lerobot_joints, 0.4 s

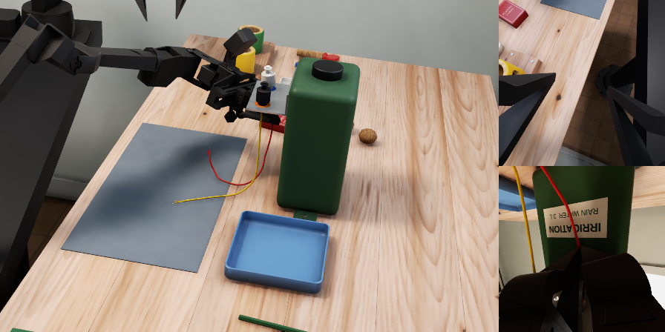R joints 47 49 59 -80 79 93, 597 -184 125, 79 -57 -22, 53 82 -21, 0. L joints 19 -8 120 39 56 83, 362 255 141, 11 -59 -80, -98 6 -17, 66. Camera 474 -1377 743, 6 85 -52, 100 -2 8
{"right_j1.pos": 46.9, "right_j2.pos": 48.7, "right_j3.pos": 59.1, "right_j4.pos": -79.8, "right_j5.pos": 79.2, "right_j6.pos": 93.3, "right_grip.pos": 0, "left_j1.pos": 18.8, "left_j2.pos": -8.0, "left_j3.pos": 119.5, "left_j4.pos": 39.2, "left_j5.pos": 55.6, "left_j6.pos": 83.1, "left_grip.pos": 100}

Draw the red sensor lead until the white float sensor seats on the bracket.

{"right_j1.pos": 46.9, "right_j2.pos": 48.8, "right_j3.pos": 59.3, "right_j4.pos": -80.9, "right_j5.pos": 79.1, "right_j6.pos": 97.0, "right_grip.pos": 0, "left_j1.pos": 18.8, "left_j2.pos": -8.0, "left_j3.pos": 119.5, "left_j4.pos": 39.2, "left_j5.pos": 55.6, "left_j6.pos": 83.1, "left_grip.pos": 100}
